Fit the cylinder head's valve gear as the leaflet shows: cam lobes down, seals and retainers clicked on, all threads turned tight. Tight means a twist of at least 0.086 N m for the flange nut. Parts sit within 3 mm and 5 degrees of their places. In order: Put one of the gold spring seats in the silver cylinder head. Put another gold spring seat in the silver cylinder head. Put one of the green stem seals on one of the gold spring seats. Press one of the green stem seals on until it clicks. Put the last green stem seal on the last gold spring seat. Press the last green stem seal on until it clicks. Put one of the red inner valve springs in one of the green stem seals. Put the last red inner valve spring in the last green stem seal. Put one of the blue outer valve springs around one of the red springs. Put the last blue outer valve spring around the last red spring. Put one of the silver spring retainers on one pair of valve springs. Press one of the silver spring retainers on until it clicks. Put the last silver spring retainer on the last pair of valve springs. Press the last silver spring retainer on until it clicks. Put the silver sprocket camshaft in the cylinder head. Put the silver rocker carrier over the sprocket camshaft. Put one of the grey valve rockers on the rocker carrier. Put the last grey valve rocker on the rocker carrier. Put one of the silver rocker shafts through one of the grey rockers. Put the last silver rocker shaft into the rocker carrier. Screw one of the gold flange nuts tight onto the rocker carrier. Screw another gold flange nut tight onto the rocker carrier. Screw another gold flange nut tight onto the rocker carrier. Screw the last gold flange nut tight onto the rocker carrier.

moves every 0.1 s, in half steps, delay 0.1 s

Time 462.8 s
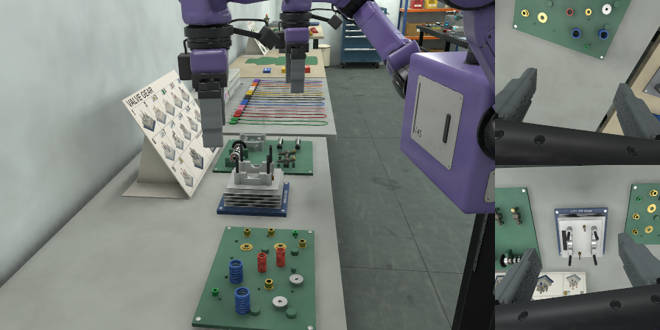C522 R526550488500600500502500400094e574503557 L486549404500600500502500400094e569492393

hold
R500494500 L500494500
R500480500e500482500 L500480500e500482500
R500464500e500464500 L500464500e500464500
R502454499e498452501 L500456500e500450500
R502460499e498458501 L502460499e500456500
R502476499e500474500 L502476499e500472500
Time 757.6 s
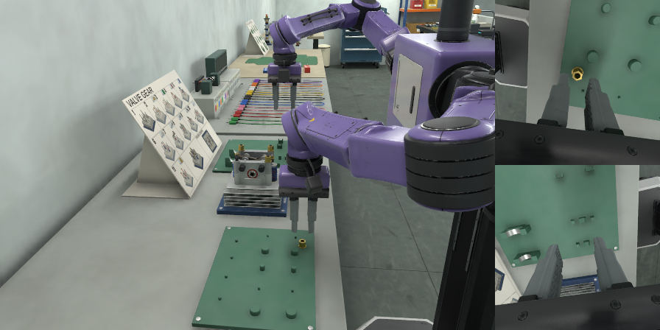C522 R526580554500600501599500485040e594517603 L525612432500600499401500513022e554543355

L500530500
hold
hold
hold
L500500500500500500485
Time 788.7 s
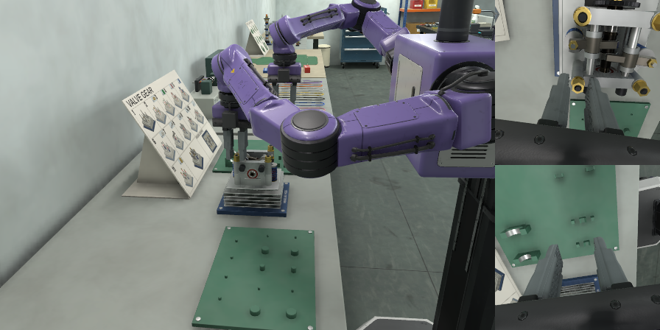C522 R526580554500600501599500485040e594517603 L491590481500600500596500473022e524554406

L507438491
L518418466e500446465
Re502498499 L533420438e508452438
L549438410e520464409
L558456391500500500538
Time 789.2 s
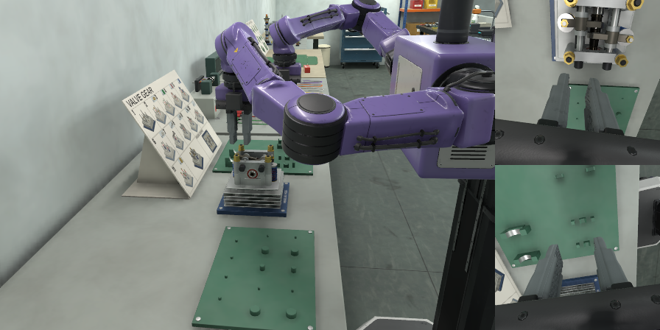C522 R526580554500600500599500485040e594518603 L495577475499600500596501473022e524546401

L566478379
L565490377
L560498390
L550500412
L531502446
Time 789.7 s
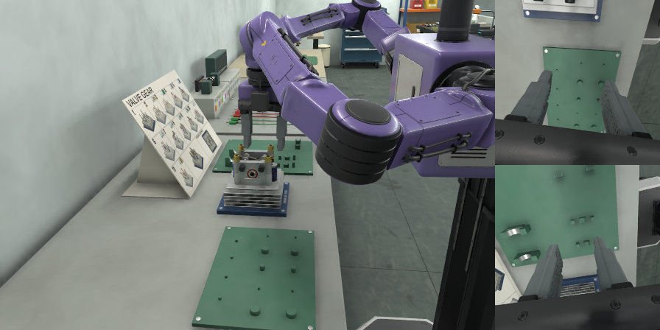C522 R526580554500600501599500485040e594517603 L508573450499600501596501473060e534543376

L515502474
hold
hold
hold
hold
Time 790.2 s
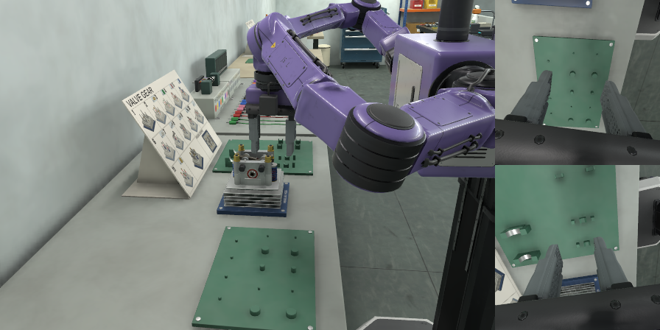C522 R526580554500600501599500485040e594516602 L511573445500600500596500473060e538542369

hold
hold
hold
hold
hold
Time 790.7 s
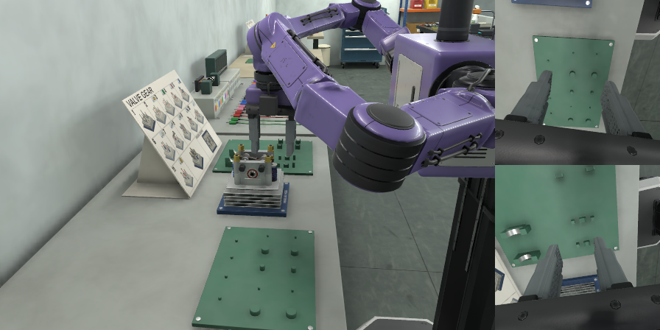C522 R526580554500600501599500485040e594516602 L511573445500600500596500473060e538542369

hold
hold
hold
hold
hold
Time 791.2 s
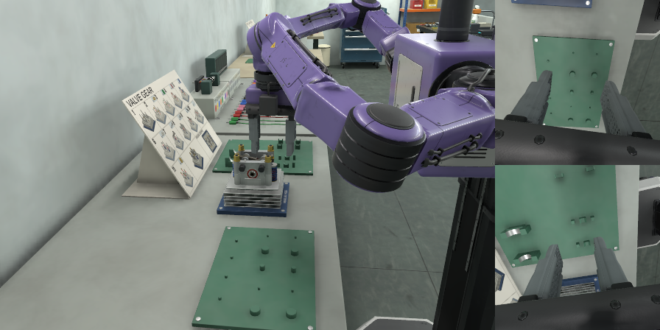C522 R526580554500600501599500485040e594516602 L511573445500600500596500473060e538542369

done
